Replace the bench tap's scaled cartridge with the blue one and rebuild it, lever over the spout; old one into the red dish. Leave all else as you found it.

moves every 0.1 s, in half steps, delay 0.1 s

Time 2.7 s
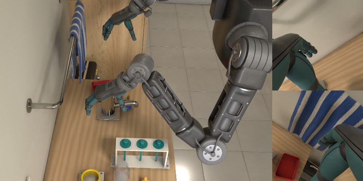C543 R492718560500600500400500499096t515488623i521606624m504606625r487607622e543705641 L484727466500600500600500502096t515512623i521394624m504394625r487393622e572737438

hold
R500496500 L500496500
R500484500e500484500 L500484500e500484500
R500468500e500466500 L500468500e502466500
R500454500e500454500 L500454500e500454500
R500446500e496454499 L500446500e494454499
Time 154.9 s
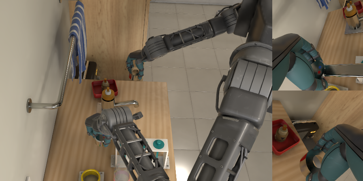C543 R509755554499600501439499580050t515512625i524577625m506577626r490542557e608695571 L481739442500600500563500422036t515480624i524430625m506429625r490457556e538684343

R448438438500478498500
R436468423500480498500
R428486412500482500500
R428492412500482500500e425510452
R430496414500482500500e425504452
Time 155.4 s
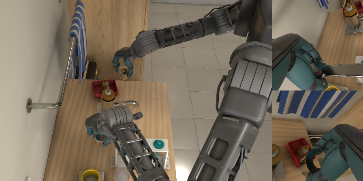C543 R493745535500600500426500567050t515512625i524577625m506577625r490543556e591697563 L481739442500600500563500422036t515480624i524430625m506429625r490457556e538684343

R434498421500484502500e433502450 Lt505465488
R451508442500490502500e453502460
R471516466498494500500
R489514488
hold
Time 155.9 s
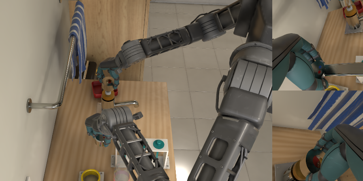C543 R482747522500600500420500561050t515512625i524577625m506577625r490543556e580698554 L481739442500600500563500422036t516480624i524429625m506430625r490457556e538684343

R500500500500500502500
hold
hold
R500510500
R498522500500500498500
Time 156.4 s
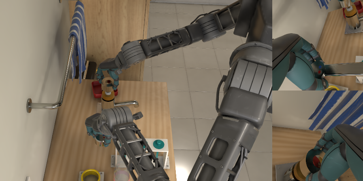C543 R482748522499600500420499561050t515512625i524577625m506577625r490543556e581698554 L481739442500600500563500422036t516480624i524429625m506430625r490457556e538684343

R500534500
R500538500
R500538500
R500532500
R500526500
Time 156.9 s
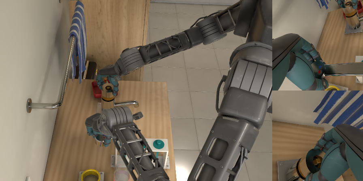C543 R481757522500600500420500561050t515512625i524577625m506577625r490543556e581700552 L481739442500600500563500422036t516480624i524429625m506430625r490457556e538684343

R502526500 Lt503465488m500515495
R500522498
R500518500
R500510500
hold
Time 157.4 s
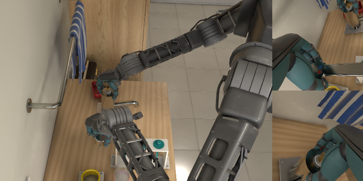C543 R481762522500600500420500560050t515512625i524577625m505577625r490543556e581701550 L481739442500600500563500422036t516480624i524429625m507429625r490457556e538684343

R502504500
hold
Rt500519497i499492499m501490497
Rt500506500i500497500m500497500
R502502500t500499500i500501500m500501500
Rt501497500i500503500m499503500
R502500500t501495500i500505500m500505500
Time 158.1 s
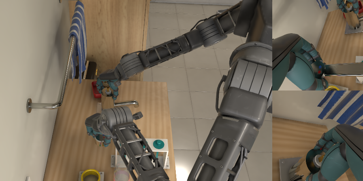C543 R481762522500600500420500560054t515510625i524579625m505579625r490543556e581701550 L481739442500600500563500422036t516480624i524429625m507429625r490457556e538684343

Rt500490500i500512500m500512500r500498504
R500494502t500495500i500510500m501510500r500497506
R499482502i500506500m501506500r500498508
R498466500 L500500502
R498440499t500501500i500499500r500500504e494486518 L500500516
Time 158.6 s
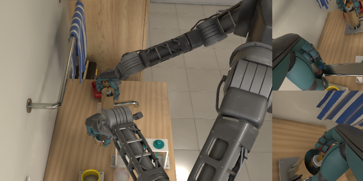C543 R482758522500600500420500561072t515504625i524590625m506590625r490540564e582700551 L481739442500600500563500422036t516480624i524429625m507429625r490457556e538684343

R501418504500498500500m500499500e494480528 L500500535500502500500
R510410524500492500500e508476543 L499498566500504500500
R523422546500486498500e526474558 L501500590500506500500t502465488
R536446572500480498500e548472573 L503500606500508500500
R543468584500474500500e566468579 L502500611500508500500
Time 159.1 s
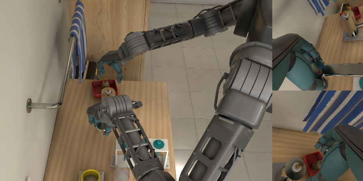C543 R486739530500600500415500553070t515504625i524589625m506589625r490540566e586694564 L481739460500600500560500420036t515480624i524430625m507429625r490457556e533696358

R548482591500472500500e577462580 L502498611500506500500
R548484591498472500500 L502498611500506500500
R547482594498472500500 L501500609500508500500
R546482592500470500500 L501500609500508500500
R546484590500472500500 L501500609500506502500
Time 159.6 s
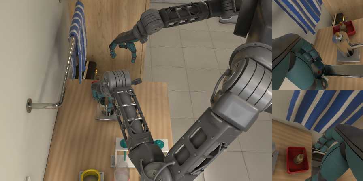C543 R498734554500600500404500529070t515504625i524589625m506589625r490540566e606682582 L481739488500600499555499416036t515480624i524430625m507429625r490457556e526704385

R543484584500474500500 L501498609500506502500
R534488564500480498500 L501500609500506500500
R520492542498488499500 L501502607500508500500
R509496520498494500500 L501516590
L500530570502504500500
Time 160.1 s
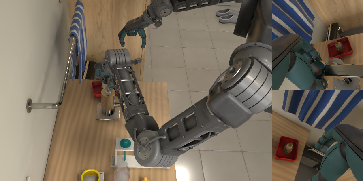C543 R506731569500600500401500514070t515504625i524589625m506589625r490540566e617672589 L481740516500600499550499413036t515480624i524430625m507429625r490457556e523703410

L501538541
L498534517
L500522502
hold
L500500500
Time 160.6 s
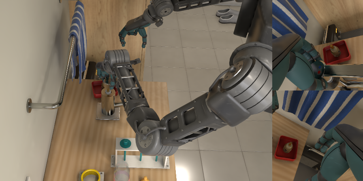C543 R506731568500600500401500514070t515504625i524589625m506589625r490540566e617672589 L482747521500600500549500413036t515480624i524430625m507429625r490457556e524703415

Lt505465488
hold
L500506500
L500512500
L500516500500498500500
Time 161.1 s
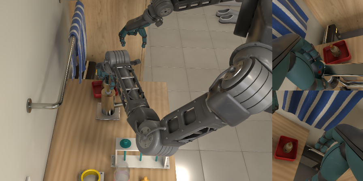C543 R506731569500600500401500514070t515504625i524589625m506589625r490540566e617672589 L482749521500600500549500413036t516480624i524429625m507429625r490457556e525703415

L500516500
L500516502
L500514502
hold
hold
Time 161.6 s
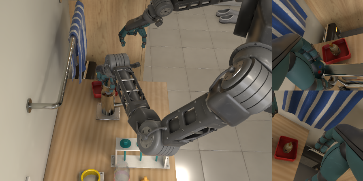C543 R506731569500600500401500514070t515504625i524589625m506589625r490540566e617672589 L481752522500600500550500413036t516480624i524429625m507429625r490457556e525704416

hold
L504510499
L504516499
L504518499
L504518499t503473492i497515496m500512496
Lt501491498i499505499m500504499
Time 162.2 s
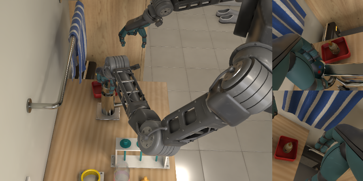C543 R506731569500600500401500514070t515504625i524589625m506589625r490540566e617672589 L481755522500600500550500413036t516480624i524429625m507429626r490457556e526704416

L504504499t500501500i500499500m500499500
Lt500503500i501497500m500497500
L504498499t500505500i500496500m500496500
Lt500514500i500485500m500486500r500502504
L500496498t500510500i500487500m500485499r500501505
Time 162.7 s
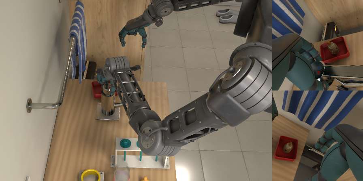C543 R506731569500600500401500514070t515504625i524589625m506589625r490540566e617672589 L482755521500600500550500413050t516486624i524422626m507422626r490458557e526704416

L500482498i500492500m500491499r500501505
L500462500t499500500m500499500r500501506
L500434500i500501500
L502414491t500499500m500502500
L513412466r500500502e481492465
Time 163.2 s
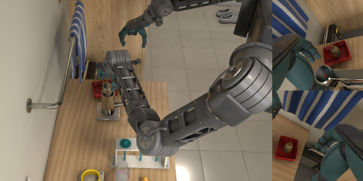C543 R506731569500600500401500514070t515504625i524589625m506589625r490540566e617672589 L482742521500600500550500413063t515492624i524414625m507414626r490460565e524703414

L523428439r500500501
L533450416
L539466406
L540474402
L536476407
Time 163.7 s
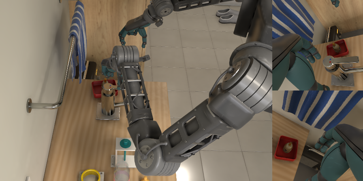C543 R506731568500600500401500514070t515504625i524589625m506589625r490540566e617672589 L490729500499600500550500413062t515492624i524414625m507415625r490460566e525704394

L528482430
L518490453
L509496477
L503498493
hold
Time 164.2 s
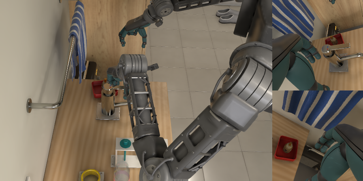C543 R506731569500600500401500514070t515504625i524589625m506589625r490540566e617672589 L495726489500600500550500413062t515492624i524414625m507415625r490460566e527704383

hold
hold
hold
hold
hold
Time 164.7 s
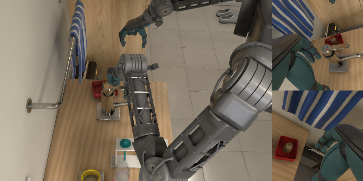C543 R506731569500600500401500514070t515504625i524589625m506589625r490540566e617672589 L494726489500600500550500413062t515492624i524414625m507415625r490460566e527704384

hold
hold
hold
hold
hold
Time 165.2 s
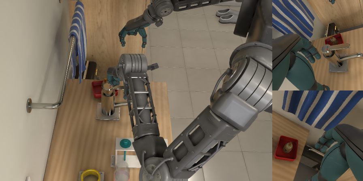C543 R506731568500600500401500514070t515504625i524589625m506589625r490540566e617672589 L494726489500600500550500413062t515492624i524414625m507415625r490460566e527704384

done
